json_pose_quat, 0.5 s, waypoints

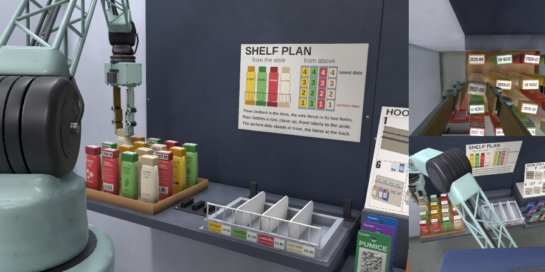R 798 508 206, 0 0 -100, -14 -99 0, 48. Base. Camera -309 -500 453, 84 51 -18, 52 -86 2
{"arm": {"position": [0.798, 0.508, 0.206], "rotation": [0.001, 0.997, -0.073, 0.000], "gripper": 0.048}, "base": [0.000, 0.000, 0.000]}

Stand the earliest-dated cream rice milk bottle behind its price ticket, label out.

{"arm": {"position": [0.795, 0.499, 0.351], "rotation": [0.001, 0.997, -0.073, -0.001], "gripper": 0.042}}
